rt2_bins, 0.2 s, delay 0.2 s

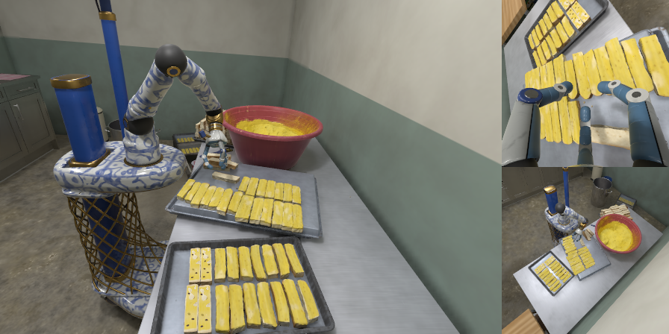R 389 -79 1001, 13 -66 -74, -42 64 -65, 45, tips 0 -30 146, 26 15 146, -27 16 146. Base. Camera 455 -985 1489, 7 88 -47, 100 -4 7

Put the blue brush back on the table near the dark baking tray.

0 118 173 131 130 133 158 173 128 128 128 128 128 128 128 128 128 128 128 128
